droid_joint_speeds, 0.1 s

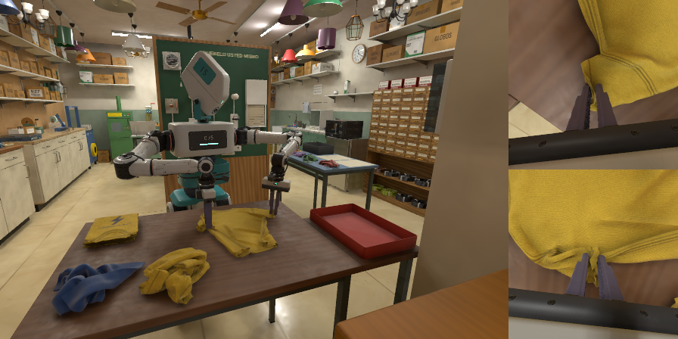R joints 77 33 -85 105 -101 91 -9, 432 -116 823, 1 0 -100, 99 -17 1, 18. L joints 90 48 -103 104 91 -77 9, 438 213 814, -5 -5 -100, -72 -69 7, 12. Torso joints 317. Base. Camera 1383 -437 1306, -84 48 -24, 50 87 0

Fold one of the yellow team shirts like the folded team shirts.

[-0.01, -0.02, 0.00, 0.04, -0.01, 0.00, 0.06, 0.93, 0.00, 0.00, 0.00, 0.06, -0.02, 0.00, 0.06, 0.93, 0.000, 0.000, 0.000, 0.00]
